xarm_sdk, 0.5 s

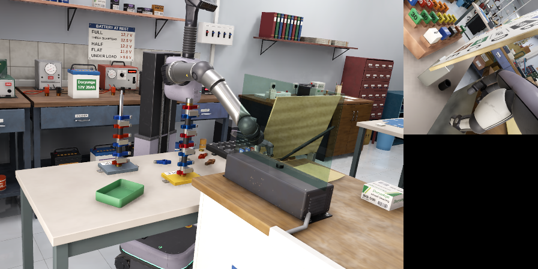R 592 -238 119, 10 13 -99, 43 89 16, 28, tips 13 11 105, 12 67 105, 5 37 62, -8 33 55. Base. Camera 1017 -1630 586, -44 86 -26, 87 48 10
arm.set_servo_cartesian([591.9, -237.6, 118.6, 171.0, 1.9, 154.2])
arm.set_gripper_position(300)
arm.move_thumb(12.9, 10.9, 104.7)
arm.move_index(12.5, 67.2, 105.4)
arm.move_middle(5.1, 36.8, 62.2)
arm.move_ring(-8.3, 33.5, 55.0)
base.move(0.0, 0.0, 0.0)

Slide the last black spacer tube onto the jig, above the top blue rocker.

arm.set_servo_cartesian([599.3, -224.6, 105.9, 171.0, 1.3, 154.3])
arm.set_gripper_position(299)
arm.move_thumb(13.0, 10.3, 104.7)
arm.move_index(12.5, 66.7, 105.4)
arm.move_middle(5.5, 36.2, 61.8)
arm.move_ring(-8.3, 33.2, 54.2)
base.move(-0.1, 0.1, 0.0)
